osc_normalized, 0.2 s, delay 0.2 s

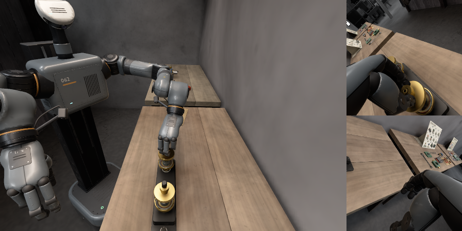R 531 -346 200, 0 0 -100, 90 -43 0, 62, tips 17 7 124, 27 86 125, 6 86 125, -13 40 67. L 635 -14 141, 1 0 -100, -31 95 -1, 17, tips 21 -27 123, 25 -62 125, 6 -59 124, -14 -43 57. Base. Camera 890 -379 564, -45 72 -52, 84 54 2

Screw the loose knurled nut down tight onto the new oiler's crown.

[0.000, 0.000, 0.000, 0.000, 0.000, 0.000, -0.30, 0.000, 0.000, 0.000, 0.000, 0.000, 0.000, 0.000, 0.000, 0.000, 0.000, 0.000, 0.000, 0.000, 0.000, 0.000, 0.000, 0.000, 0.000, 0.58, 0.002, 0.008, 0.002, 0.001, -0.007, 0.001, 0.000, -0.015, 0.007, 0.000, 0.000, 0.000, 0.000, 0.000, 0.000]
